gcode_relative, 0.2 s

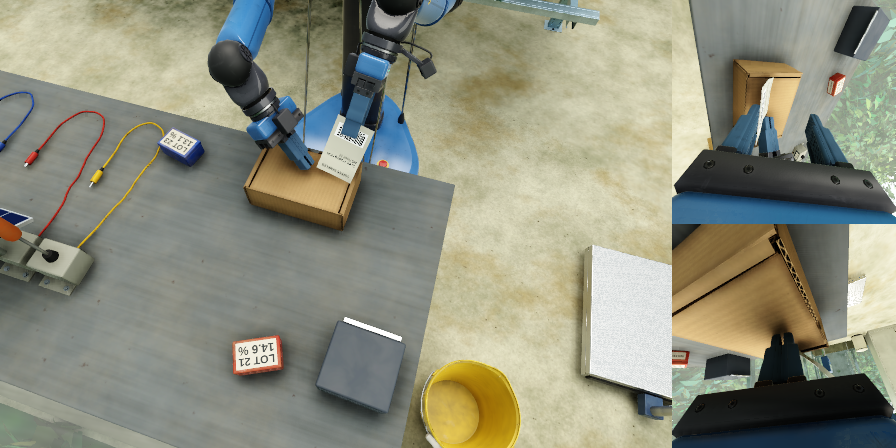R 561 41 886, 20 62 -76, -95 30 0, 3. L 518 128 978, 62 -13 -78, 78 5 62, 60. Base. Camera 983 244 1537, -42 -14 -90, -30 95 0

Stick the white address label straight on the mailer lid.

T1 G91 G1 X-1.5 Y-7.8 Z28.8 A0.7 B-0.2 C0.0 S43.1
